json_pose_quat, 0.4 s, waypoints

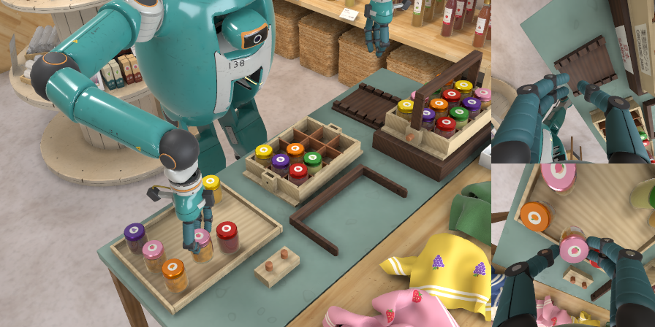R 479 -444 900, -1 2 -100, -63 78 3, 38, tips 0 -27 145, 12 28 146, -12 27 146. L 341 296 962, -1 0 -100, 87 -50 -1, 12, tips 0 15 146, 12 -14 147, -12 -14 146. Base. Camera 1131 -807 1711, -60 46 -65, 66 74 -8
{"right": {"position": [0.479, -0.444, 0.900], "rotation": [0.003, 0.332, -0.943, -0.014], "gripper": 0.038, "thumb": [0.000, -0.027, 0.145], "index": [0.012, 0.028, 0.146], "middle": [-0.012, 0.027, 0.146]}, "left": {"position": [0.341, 0.296, 0.962], "rotation": [0.003, -0.866, -0.500, 0.004], "gripper": 0.012, "thumb": [0.000, 0.015, 0.146], "index": [0.012, -0.014, 0.147], "middle": [-0.012, -0.014, 0.146]}, "base": [0.000, 0.000, 0.000]}

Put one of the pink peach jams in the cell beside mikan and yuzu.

{"right": {"position": [0.456, -0.382, 0.947], "rotation": [-0.003, 0.343, -0.939, -0.006], "gripper": 0.023, "thumb": [0.000, 0.000, 0.134], "index": [0.012, 0.006, 0.139], "middle": [-0.012, 0.005, 0.139]}, "left": {"position": [0.340, 0.296, 0.961], "index": [0.012, -0.013, 0.147], "middle": [-0.012, -0.013, 0.146]}}
